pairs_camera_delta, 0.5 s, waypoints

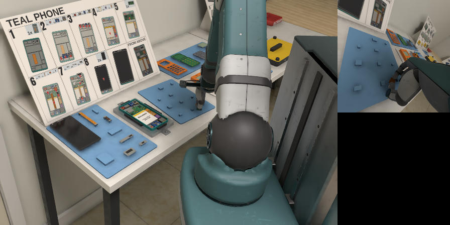R 105 -21 1245, -10 81 58, 8 -57 82, 5, tips 18 32 107, 19 60 108, 6 44 66. Base. Camera 1507, 7 -81 -58

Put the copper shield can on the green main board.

position x=+3 y=-41 z=-29 grip=-5 thumb thumb_x=+0 thumb_y=+4 thumb_z=-2 index index_x=+0 index_y=-3 index_z=-1 middle middle_x=+0 middle_y=+1 middle_z=-2 | base forward=+0 left=+0 turn_left=+0.0
